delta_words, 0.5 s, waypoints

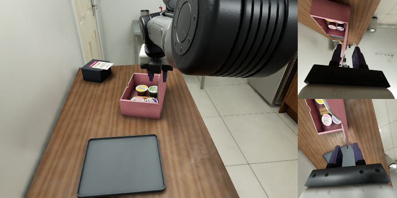R 26 314 576, 6 94 32, 98 0 -18, 32. L 94 337 950, -13 68 -72, 98 0 -18, 32. Base. Camera 1401, -1 58 82, 100 1 0

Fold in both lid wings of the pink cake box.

R right 3 down 56 away 20 tipleft 1 L left 6 down 31 near 32 B500500500
